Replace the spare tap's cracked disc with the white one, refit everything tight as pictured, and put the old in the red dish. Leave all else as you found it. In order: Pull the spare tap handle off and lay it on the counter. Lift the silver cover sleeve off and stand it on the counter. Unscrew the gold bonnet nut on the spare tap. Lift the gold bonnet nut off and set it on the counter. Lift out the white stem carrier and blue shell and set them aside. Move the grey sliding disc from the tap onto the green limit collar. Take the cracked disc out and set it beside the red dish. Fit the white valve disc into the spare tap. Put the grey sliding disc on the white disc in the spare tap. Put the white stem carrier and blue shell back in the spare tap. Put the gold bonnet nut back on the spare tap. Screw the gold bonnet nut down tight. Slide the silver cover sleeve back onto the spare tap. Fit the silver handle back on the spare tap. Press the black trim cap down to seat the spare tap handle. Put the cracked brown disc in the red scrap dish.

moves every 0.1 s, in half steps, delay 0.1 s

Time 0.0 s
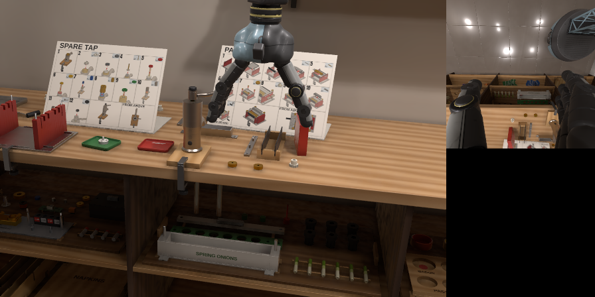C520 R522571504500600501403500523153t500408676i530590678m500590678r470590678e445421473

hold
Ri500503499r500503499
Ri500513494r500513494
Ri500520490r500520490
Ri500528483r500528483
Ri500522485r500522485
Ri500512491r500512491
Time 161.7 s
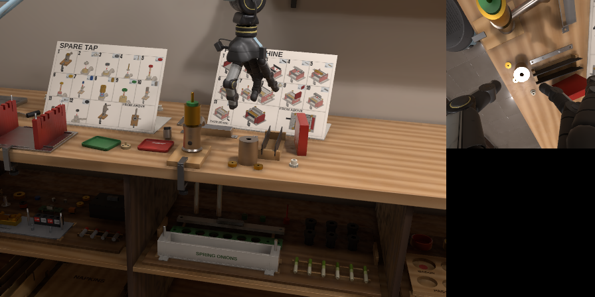C520 R520597620501600501555499583078t500448676i530625657m500549678r470621660e418488578

R519554496500432498500
R512558497500432500500
R508562497500436500500
R504560498502442498500
R498548498502458500500
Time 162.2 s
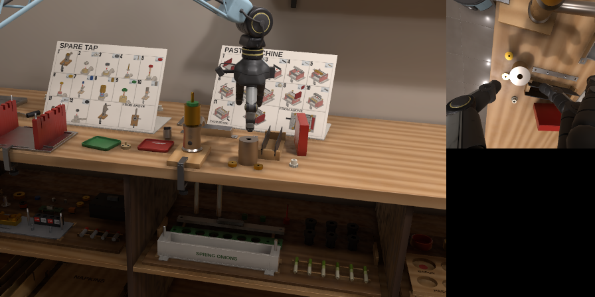C520 R523613619500600501496499600078t500448676i530625657m500549678r470621660e427495574

R498530500500478500500
R500512502500492498500
hold
R500500498
hold
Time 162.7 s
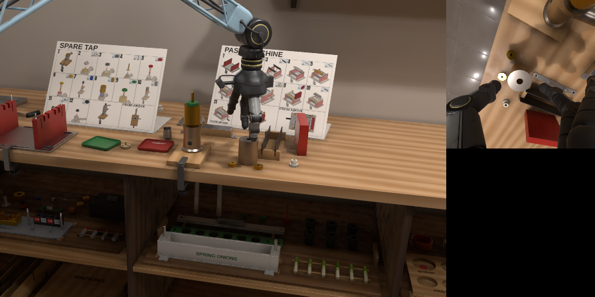C520 R523618620500600502481498598078t500448676i530625657m500549678r470621660e430497573

hold
hold
R498510500t500502500m500498500r500503497
R498522500t500505500m500495500
R500536500
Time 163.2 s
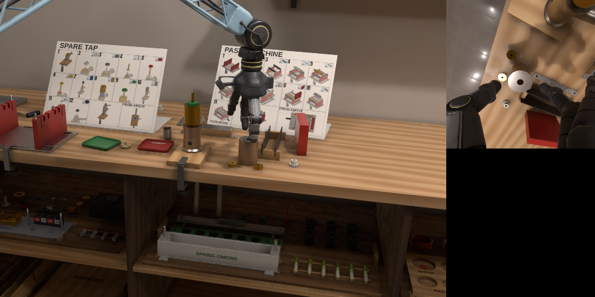C520 R523620619500600502481498598077t500448676i530625657m500548678r470621660e430498573

R500544500t500505500m500495500r500504496
R500540500500500502500t500505500m500495500
R500528500t500505500m500495500
R500514498t500505500m500495500
Rt500505500m500495500
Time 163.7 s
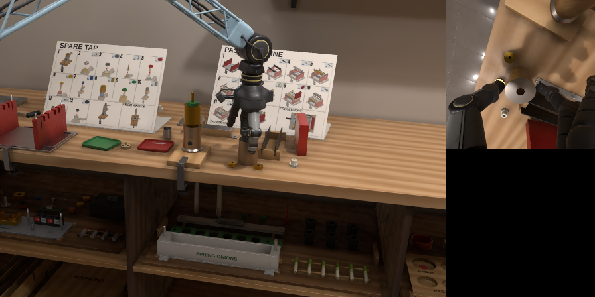C520 R523629619499600502481498598062t500455676i530625657m500541678r470620661e433503574

Rt500505500m500495500
R500500500t500505500m500495500
Rt500501500m500499500
Rt500512497i500496503m500481495r500503498
Rt500524493i500493506m500463487r500499501
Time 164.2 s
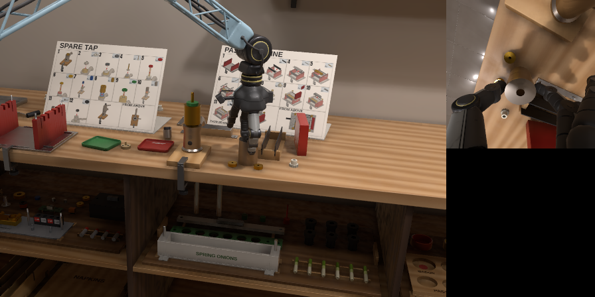C520 R523629619499600502481498598055t500459676i530625657m500537678r470620661e433503574

Rt500533489i500493506m500452479r500495504
Ri500492506r500491507
Rt500533489i500492506m500452479r500491507
Ri500492506r500492505
R500496500i500492505r500494504
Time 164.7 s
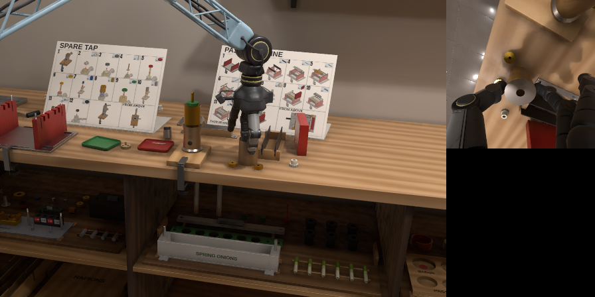C520 R523629619499600502481498598051t500461675i530613666m500535678r470612667e433503574

R498488500i500492505
R498476500i500492505r500494504
R500456500i500492505r500495503
R500436500i500492504
R500414500e477462492
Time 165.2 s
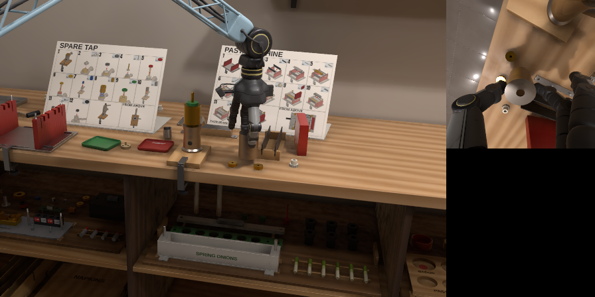C520 R523624619500600502481498598051t500461675i530603673m500535678r470604672e432500573

R498400500r500498501e473458491
R492396503i500497501
R485398505500504500500
R471402509500508500500
R456408514500512502500
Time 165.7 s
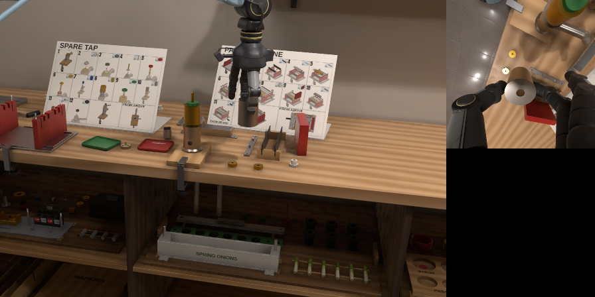C520 R521597620500600503483498599051t500461675i530595676m500535678r470602674e425489570

R440420518500516502500
R425434522500520500500
R415450525498524500500
R407462527498524502500
R405474528500524502500
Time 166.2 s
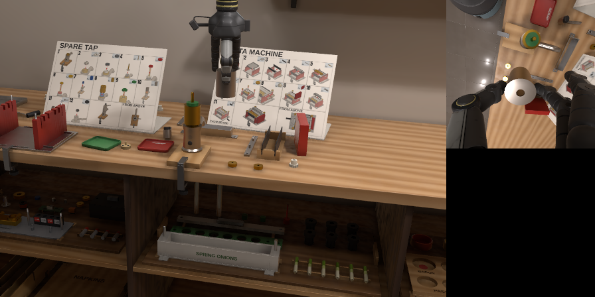C520 R502579625501600502501498600051t500461675i530595676m500535678r470601674e409473569

R409480527500524502500
R421492522500522502500
R440510518500516502500e459484510
R465532510500510502500
R483546506
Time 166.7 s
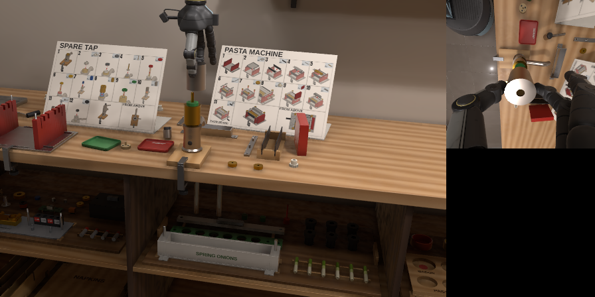C520 R482577631501600503519497598051t500461675i530595676m500535678r470601674e393464569

R494544501
R498530500500500500500
R498512500
hold
hold
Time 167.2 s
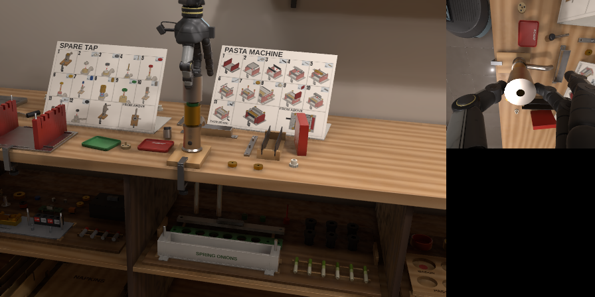C520 R481586632500600502520498598051t500461675i530595676m500535678r470601674e394466572

R500500500
hold
hold
hold
R500502500
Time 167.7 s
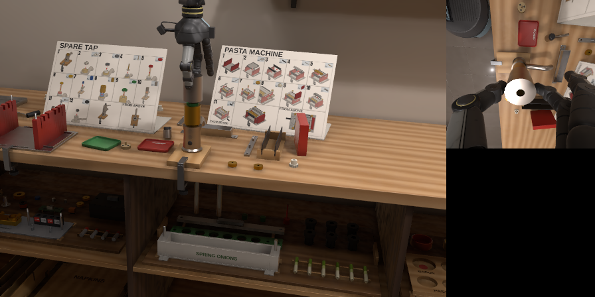C520 R481586632500600502520498598051t500461675i530595676m500535678r470601674e394466572

R500506500
R500512500
R500516500
R498518500
R498520500
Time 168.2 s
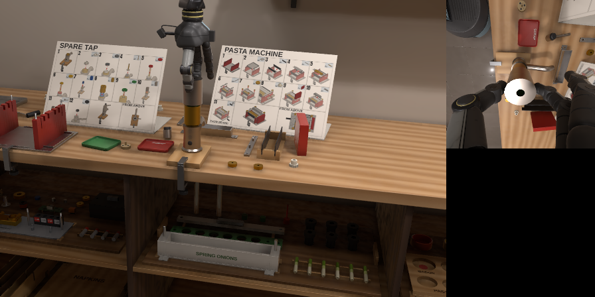C520 R481589632500600502520498598051t500461675i530595676m500535678r470601674e395467573

R500526500
R500540498
R502554498
R500544500
R498534500
